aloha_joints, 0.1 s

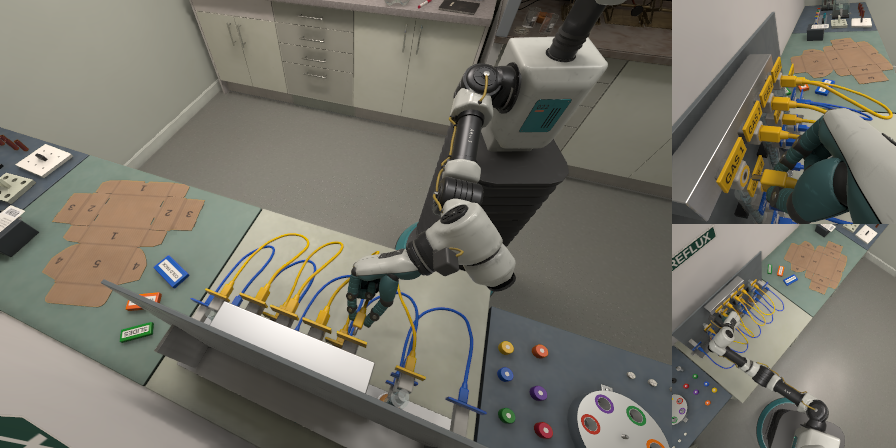R joints 70 15 59 -40 -94 102, 642 -507 1163, 61 -29 -74, -42 -91 1, 4, tips 14 32 125, 16 57 126, 7 46 62, -10 43 55, -22 42 50. Torso joints 313. Base. Camera 809 -524 1679, -57 -5 -82, -3 100 -4
[1.230, 0.257, 1.037, -0.694, -1.638, 1.787, 0.04, 0.014, 0.032, 0.125, 0.016, 0.057, 0.126, 0.007, 0.046, 0.062, -0.010, 0.043, 0.055, -0.022, 0.042, 0.050, 0.313, 0.000, 0.000, 0.000]

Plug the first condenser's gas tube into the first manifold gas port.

[1.244, 0.257, 1.005, -0.691, -1.608, 1.800, 0.00, 0.016, 0.050, 0.120, 0.019, 0.040, 0.120, 0.007, 0.045, 0.062, -0.010, 0.044, 0.055, -0.022, 0.042, 0.050, 0.313, 0.000, 0.000, 0.000]
